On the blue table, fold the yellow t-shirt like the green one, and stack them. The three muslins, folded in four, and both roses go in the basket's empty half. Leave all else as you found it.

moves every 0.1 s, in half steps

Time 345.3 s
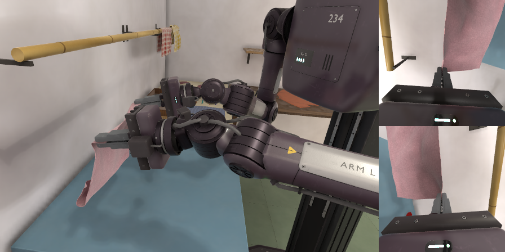C524 R464558413403524500476403503002e573576465 L458557355406524523525597498002e589545300

R519508502496498476500 L518508498496502476500
R518508500496498474500 L520508497496502474500
R517508502496496476500 L520506499498502476500
R515508503497496478500 L518508498499502478500
R513506501498498482500e501496454 L514506499498502482500
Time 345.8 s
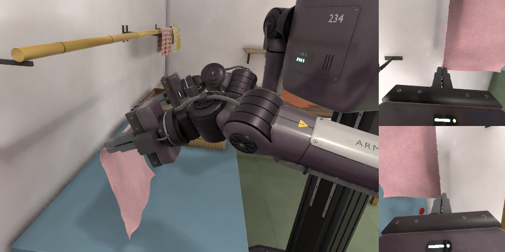C524 R469560413410544496455411505002e574575457 L463560354413544523544589496002e588540297

R511504502499500486500e502496458 L510504498497500486500
R509502502500500492500e498498474 L508502500498500490500
R507500502499500496500
L502498501
hold
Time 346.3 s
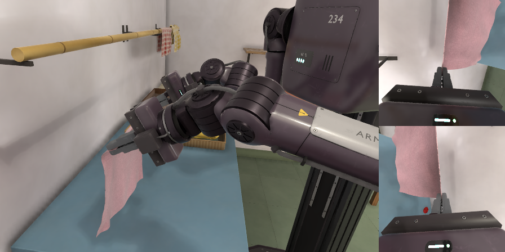C524 R470561412413549496451413505002e575575451 L464560354416549523549587494002e586539297

hold
hold
hold
hold
hold
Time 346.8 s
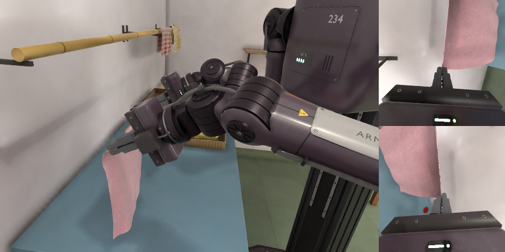C524 R470561412413549496451413505002e575575451 L464560354416549523549587495002e586539297

hold
hold
hold
hold
hold
